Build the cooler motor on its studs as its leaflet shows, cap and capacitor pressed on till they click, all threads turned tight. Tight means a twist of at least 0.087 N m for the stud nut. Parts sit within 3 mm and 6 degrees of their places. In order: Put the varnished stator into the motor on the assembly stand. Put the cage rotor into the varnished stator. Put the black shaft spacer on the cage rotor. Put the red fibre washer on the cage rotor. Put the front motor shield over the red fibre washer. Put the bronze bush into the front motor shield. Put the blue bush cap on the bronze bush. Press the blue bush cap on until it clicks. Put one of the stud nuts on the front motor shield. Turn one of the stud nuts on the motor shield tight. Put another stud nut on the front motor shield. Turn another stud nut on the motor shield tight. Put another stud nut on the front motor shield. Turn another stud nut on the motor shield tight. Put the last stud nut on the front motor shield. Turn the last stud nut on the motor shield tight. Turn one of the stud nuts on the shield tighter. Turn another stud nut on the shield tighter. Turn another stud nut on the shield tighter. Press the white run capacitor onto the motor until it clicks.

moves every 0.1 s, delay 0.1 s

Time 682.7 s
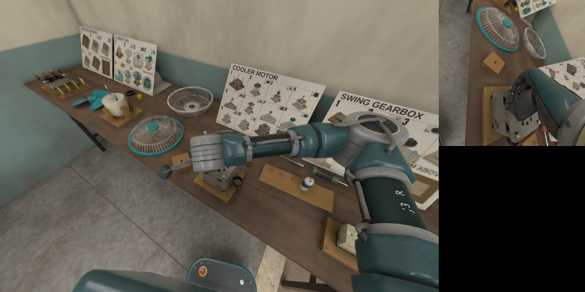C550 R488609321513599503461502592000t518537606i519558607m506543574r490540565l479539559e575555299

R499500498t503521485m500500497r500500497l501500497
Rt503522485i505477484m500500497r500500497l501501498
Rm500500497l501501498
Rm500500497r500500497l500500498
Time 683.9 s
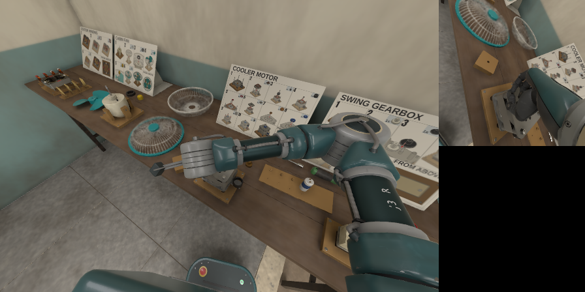C550 R489610320513599503482499598000t516538606i519558608m506544563r490541557l478541551e570557301

hold
hold
R500501498501514500500e486502504
R500501498502525500500
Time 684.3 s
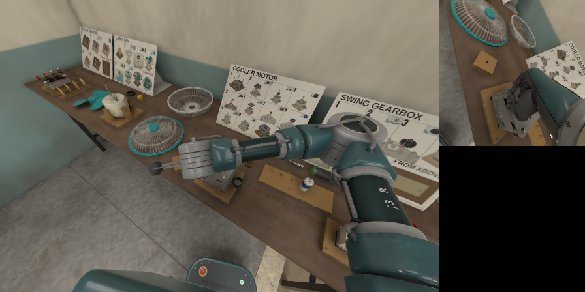C550 R488610320513599503485499599000t516538606i519558608m506545563r490542556l478542551e569557301

R500501498502520500500
hold
hold
hold
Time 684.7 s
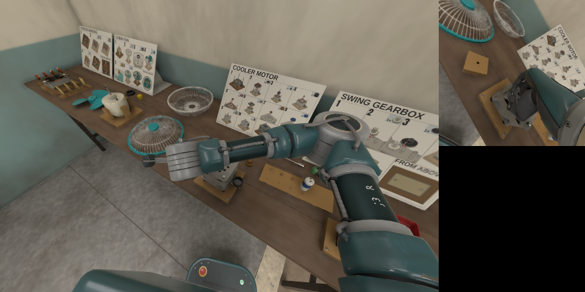C550 R488609320513599503508496600000t515538606i519558608m506545563r490542556l478542551e563558303

hold
R500501498501514500500e486485504
R500502498503525500500t506522484r500501499e474476507
R500501498503520499500
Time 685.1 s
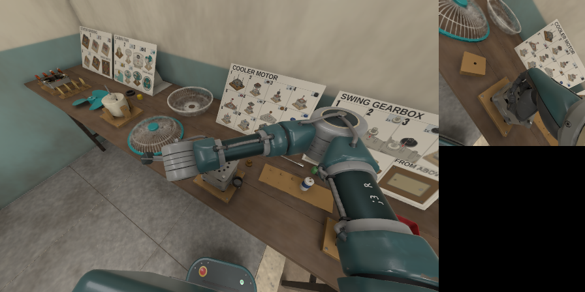C550 R488609320513599502520495598000t515538606i519558608m506545563r490542556l478542551e560555304

hold
R501501498500502500500
hold
Rt506517489i504481487e500497500
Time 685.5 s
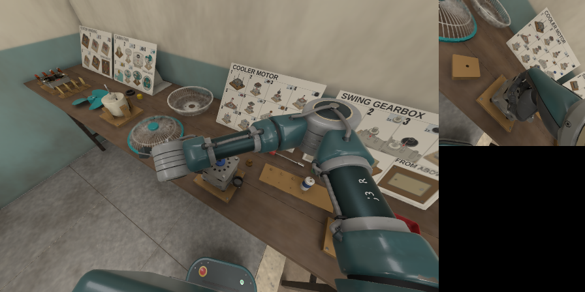C550 R488608320513599503532493595000t515538606i519558608m506545563r490543556l478542551e555551305

R500499498t502506497i501493496e500492500
R500496498t499499500i500501500e501490500
R500489499499498500500t499498500e503487499
R500479499499492500500t499498500i500502500
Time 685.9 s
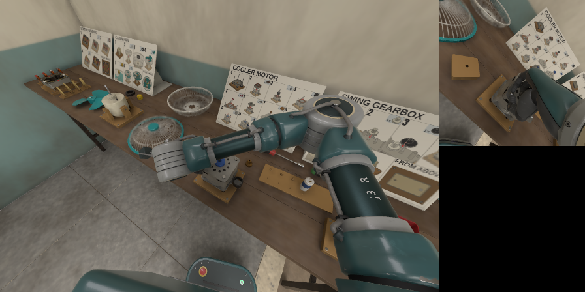C550 R489608320513599502531493595000t515537606i519559608m506545563r490543556l478542551e555549305

R504468500499480501500t500496500i500503500m500500501r500500501l500500501
R510464502498468502500t502495501i500504500m500499506r500499504l500498504
R521472504498460505500t502496500i499503499m500498507r500497505l500499503
R529485506499457508500t502497500m500499507r500498506l500499504e586503461
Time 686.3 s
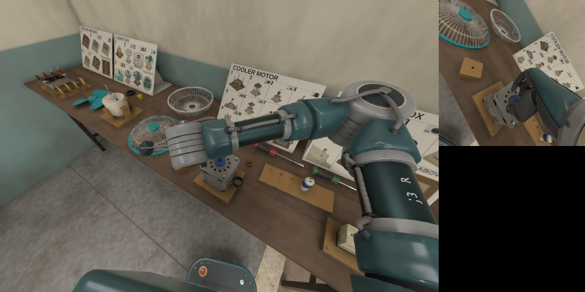C550 R491595321510599504497496600005t515533606i519562608m506544566r490542558l478541553e566541302

R532494507499457508500m500500506r500500504e581512454
R531498507500458506500r500500504l501498504e568514452
R528500507500461506500t501500500r500500502
R524501507499466505500r500500502l501499503
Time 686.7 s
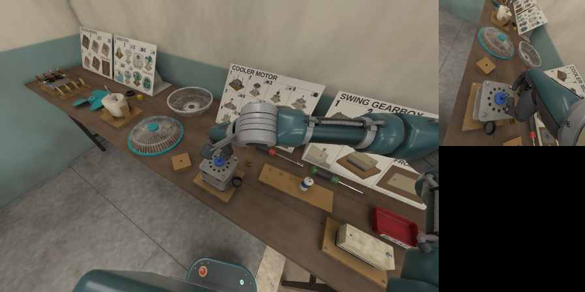C550 R504593324499600505440495580007t517531606i518563608m506543573r490540564l478539557e597543284

R522502507499468505500r500500502
R520508507499468505500
R518514507499468505500e508532491
R515519505500470505500e499543498
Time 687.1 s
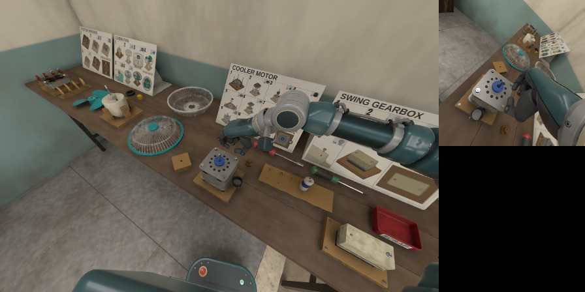C550 R513595326491600501410491543007t518531606i518563608m506543573r490540566l479539559e608549274

R508523502501475503500
R502525499502481501500m500500501
R499519499501487500500
R499511499501493500500
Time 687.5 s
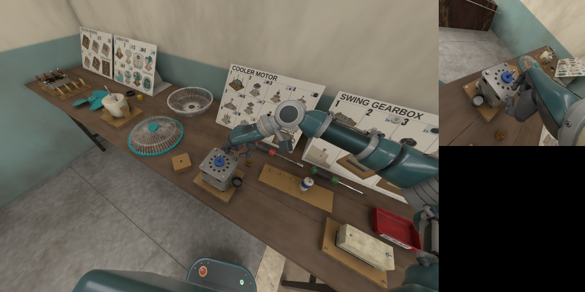C550 R517605327487599498401488511007t518531606i518563608m506543574r490540566l479539559e606563274

R499504499501497500500
hold
hold
hold
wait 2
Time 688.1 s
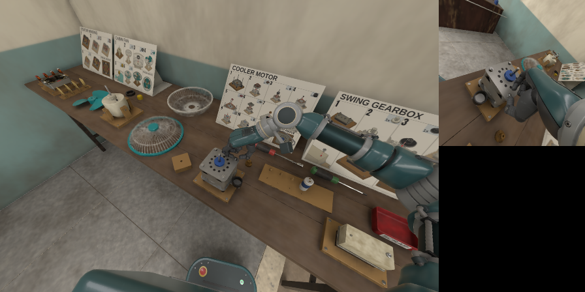C550 R517607327487599498401487507007t518531606i518563608m506543574r490540566l479539559e606566274

hold
R499504500
R499509500
R499509500
R499505500
R499502499
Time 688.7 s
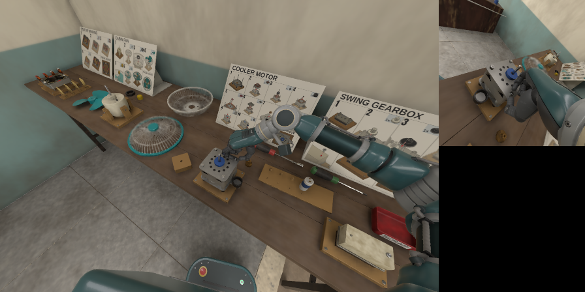C550 R517610327487599498401487507007t518531606i518563608m506543574r490540566l479539559e605567274

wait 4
Rt500499501
hold
hold
Rt500504500i501495500
Rt500505500
Ri500495500
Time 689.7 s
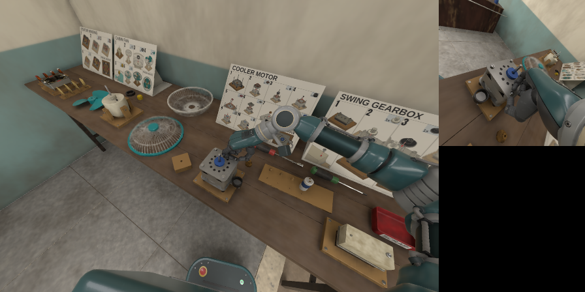C550 R517610327487599498401488507006t517532606i518563608m506543574r490540566l479539559e605567274

Ri499500500
hold
Ri500501500
Rt500502500
hold
Rt500498500i500499499
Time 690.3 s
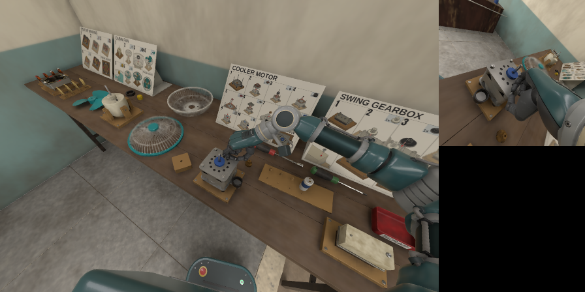C550 R517610327487599498401488507000t518537606i518560608m506543574r490540566l479539559e605567274

Rt501507496i502490495m500500498r500500498l500500499
Rt503516489i504482489m500500497r500500497l501500497
Rt503522485i505478485m500500497
R499500499m500500497r500500497l501501497
Rt503523484m500500497r500500497l501500497
Ri505478484m500500497l500500498
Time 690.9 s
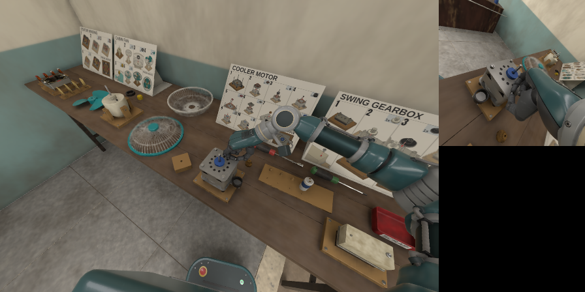C550 R517610327487599498401488507000t518537606i518558608m507543570r490540562l479539556e605567274

Rm500500497r500500497l500500498
hold
R499501499499506500500m500500497r500501497l500501498
R499501499497517499500
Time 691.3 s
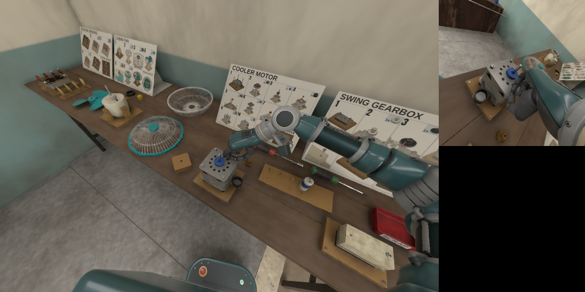C550 R517610327487599498401488508000t518538606i519558608m507543567r490540559l479539553e605567274

R499501498497525499500m500500497r500501498l500501498
R499501498496528499500
R499501498497522500500e507490493
R498501499499511500500t504523483m500501499r500501499l500501499
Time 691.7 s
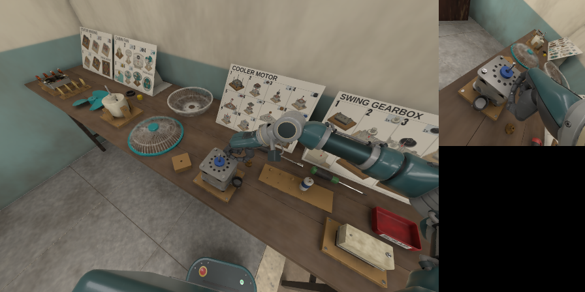C550 R517610327488599497410490542000t517538606i519558608m507543564r490541557l478541551e609564271

hold
hold
R499501499498512499500m500501500r499501499
R499501498496523499500
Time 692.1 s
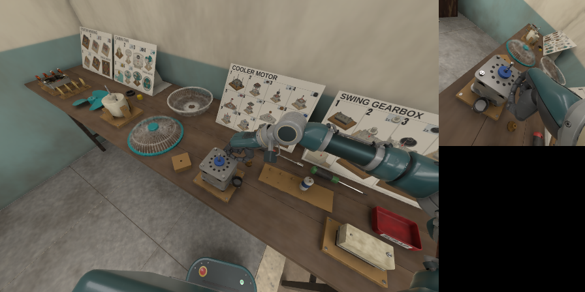C550 R517610327488599498413490548000t518538606i519558608m507544563r490542556l478542551e609562270

R499502498496528499500
R499502498496527499500
R499501499497517499500
R499501499499507500500
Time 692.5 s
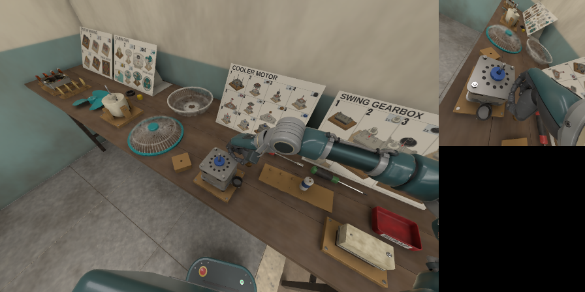C550 R517609327488599497437494577000t518538606i519558608m507545563r490543556l478542550e610560270

hold
R498502499500500500500
R498502499499501499500
R499502498498511499500
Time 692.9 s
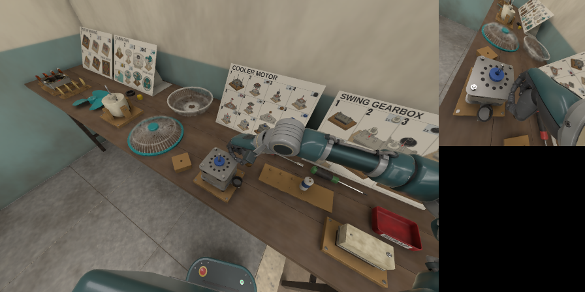C550 R517609327488599498439494579000t518538606i519558608m507545563r490543556l478542550e610561270

R499502498497522499500
R499502498496528499500
R499502499496527499500
R499501499498517500500
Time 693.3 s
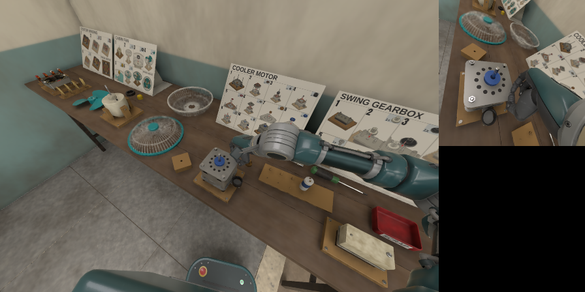C550 R517609327488599497466498594000t518537606i519558607m507545563r490543556l478542550e608562272

hold
hold
hold
R499502499498512499500e493498508
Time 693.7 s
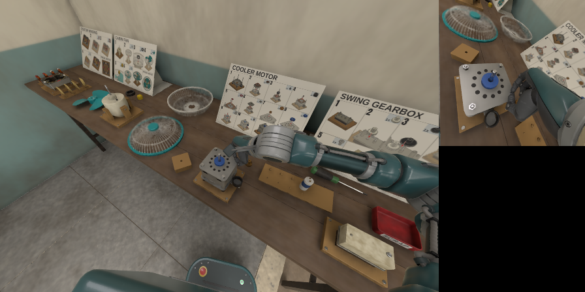C550 R517609327487599498475499597000t518537606i519558607m507545563r490543556l478542550e607563274

R499502499496523498500
R498502499495528498500
R498502499496527499500
R499502499498517500500
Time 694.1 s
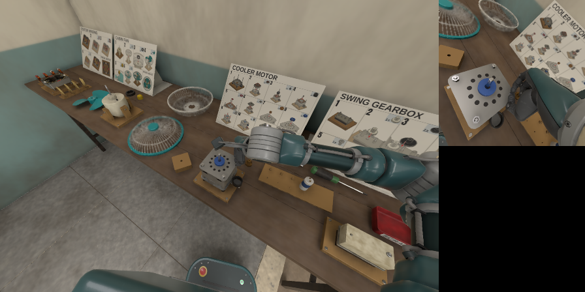C550 R517609327488599497506504600000t518537607i519558607m507545563r490543556l478542550e602563279

R499502499499507500500
hold
Rt504524481i505479485
hold
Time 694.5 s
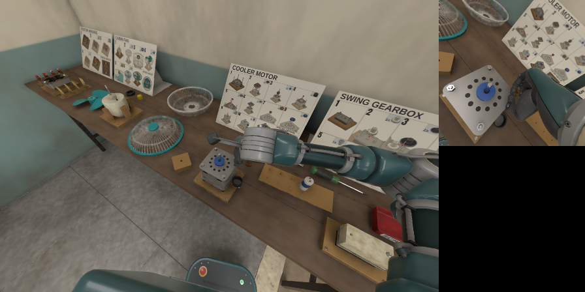C550 R517609327487599498517504598000t518537607i519558607m507545563r490543556l478542550e599564282

hold
hold
hold
hold
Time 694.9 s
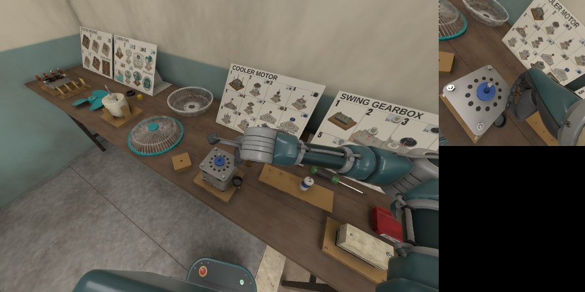C550 R517609327487599498517504598000t518537607i518558607m507545563r490543556l478542550e599564282

R498502499498511499500
R498502499496523499500
R498502499495528499500e478502518
R498502499496527499500
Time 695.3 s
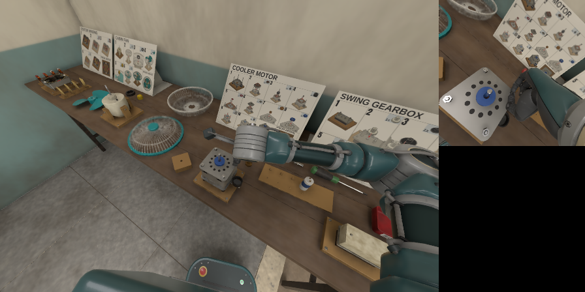C550 R517609327487599497537507593000t518537607i518558607m507545563r490543556l478542550e596565285

R498502499497517499500i505479486
hold
hold
Rt503519486i503484490
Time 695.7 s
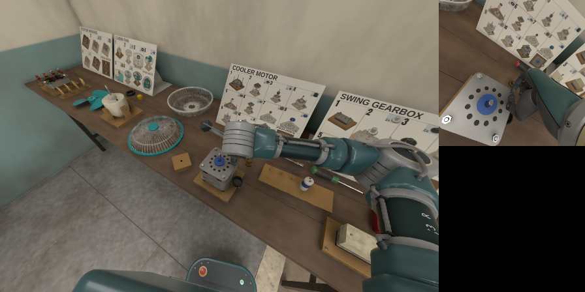C550 R517609327487599497555509583000t517537607i518558607m507545563r490543556l478542550e590565289

R499502500500499500500t501507496i501494497
R498502500500496500500t500499500i499500500
R498502500501490500500t500499500i499501500
R499502500503475501500t500498500i500502500
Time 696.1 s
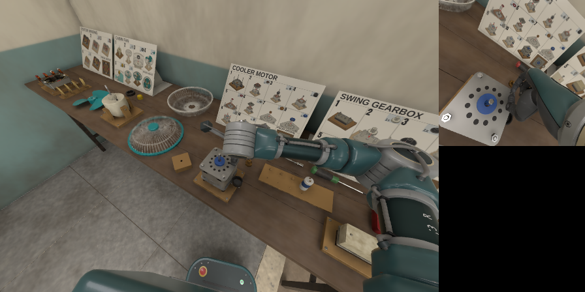C550 R517610327488599497551509586001t517536607i518558607m507545563r490543556l478542550e590565289

R499501500505460502500t500498500i499503500e533495473
R500500499506453502500t500497500i499505501
R499500499507452502500t500497500i499505501
R498500499507451502500e529494469
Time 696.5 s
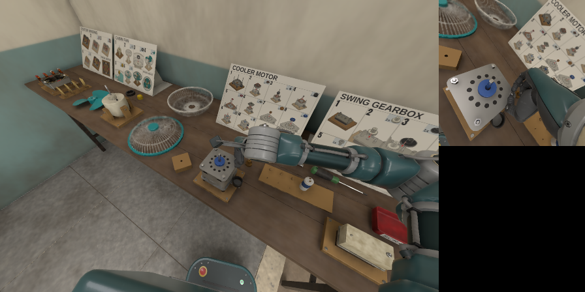C550 R517610327488599496497503600005t518533606i518561607m507545563r490543556l478542550e601563280

R498500500507454502500t500498500
R499499501505471502500
Ri500500501m500499511r500498510l501498508
Rt500503499i500498499l501498509
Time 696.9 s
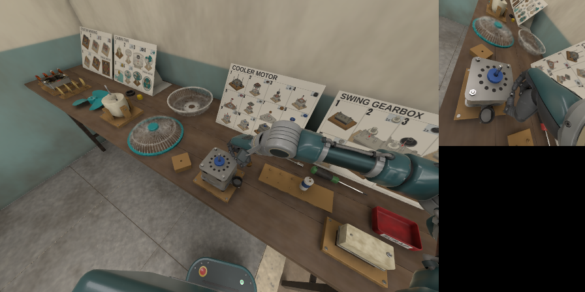C550 R517610327488599497448496585008t518531606i518564607m507545563r490542556l478541551e609561271

Rt500507498i501494498m500499506r500499505l501499505
Rt501510496i502491496m500500497r500501498l500501498
Rt502516493i503486493m500500497r500500497l500500497
Rt503521488i504483489m500500497r500500497l500500498
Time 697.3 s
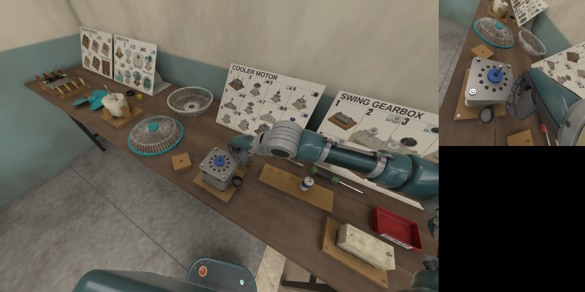C550 R517610327488599498447496585000t518536604i519558606m507543570r490541562l479540556e609561270

Rt503521487i503482488m500500497r500500497l501501498
Rt502522486i503480487l501501498
Rt503521485i504479486m500500497r500501497l500501498
Ri504479485m500500497l500500498
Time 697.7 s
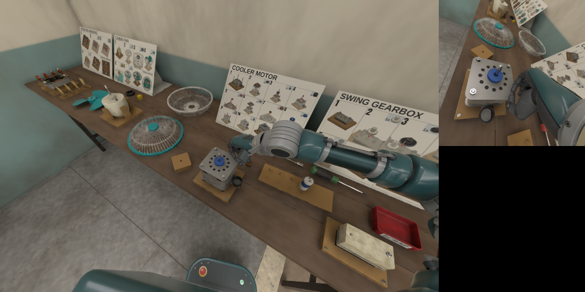C550 R517609327488599498447496585000t518538606i519559607m507544567r490541559l479541554e609561271

Rt503521484r500501498
Rm500501498r500501498l500501498
R498501499500501500500
R498502499499507500500
R499502498497514499500
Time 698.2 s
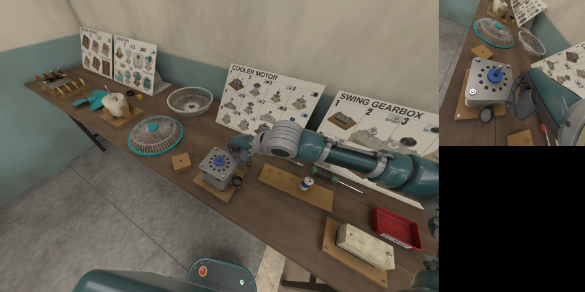C550 R517609327488599498448495585000t518538606i519558607m507544564r490542556l478542551e609561271

R499502498497518499500
R499502499498518499500
R499501499499512499500
hold
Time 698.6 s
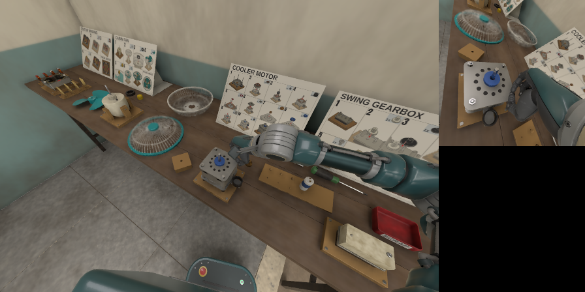C550 R517609327487599498468498595000t517538606i519558607m507545563r490542556l478542551e608562273

hold
R499502499498508500500e497498504
R499502499497515500500
R498502499497519499500
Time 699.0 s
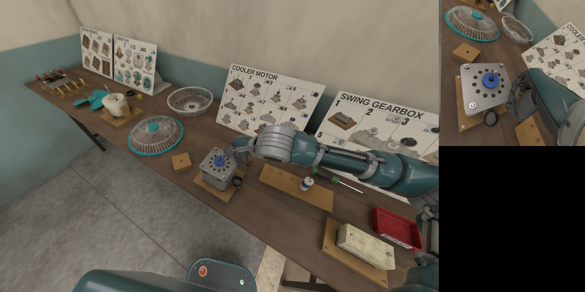C550 R517609327487599498476499597000t517538606i519558607m507545563r490542556l478542551e607562274

R498502499497518499500
R499502499498511499500
hold
hold
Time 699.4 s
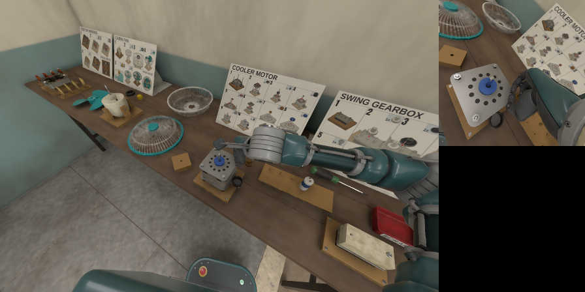C550 R517609327487599497498502600000t517537606i519558607m507545563r490542556l478542551e603563278

R499502499499509499500
R499502499497516499500
R499502499497519499500
R499502499497518499500
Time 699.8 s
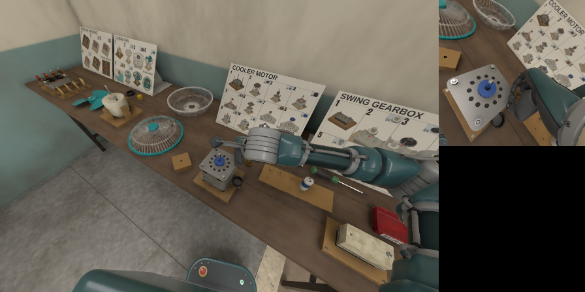C550 R517609327487599497510504599000t517537606i519558607m507545563r490542556l478542551e601563281

R499502499498512499500
hold
hold
R499501499498508499500
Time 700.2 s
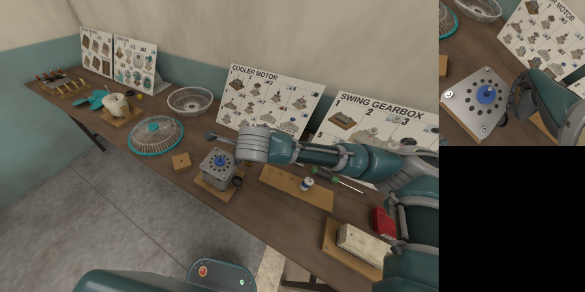C550 R517609327488599497527506596000t517537606i519558607m507545563r490542556l478542551e597564284

R498501499497516499500t504522483i504480486m500501499r500501500e488498511
R498502499497519499500
R498501499498518499500
R499501499498511499500
